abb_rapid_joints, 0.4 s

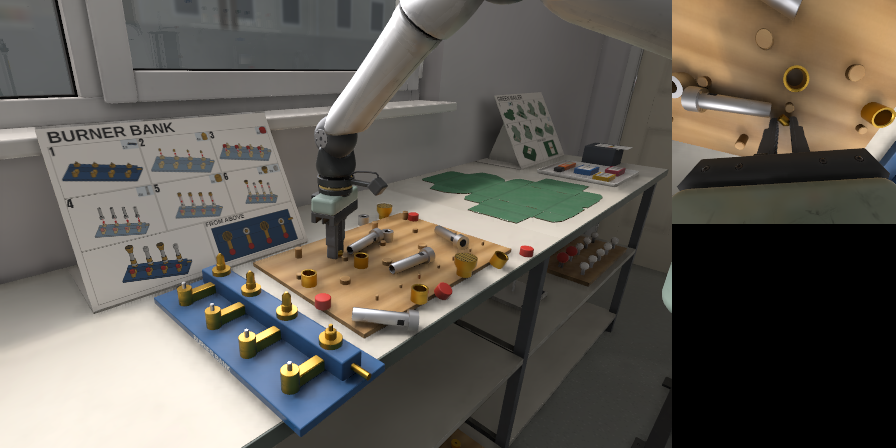R joints 48 62 -15 77 18 44 -21, 381 -519 22, 0 0 -100, 74 68 0, 16. Torso joints 542. Base. Camera 655 156 358, -35 -86 -36, -93 37 1
MoveAbsJ [47.8,61.7,-14.6,76.9,18.4,43.8,-21.0], vmax, fine, tool0;
g_MoveTo 15.6;
Set_torso [542.0];
Set_base [0.0,0.0,0.0];

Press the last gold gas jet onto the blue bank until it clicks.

MoveAbsJ [47.8,62.0,-14.9,74.7,18.2,45.7,-20.5], vmax, fine, tool0;
g_MoveTo 0.2;
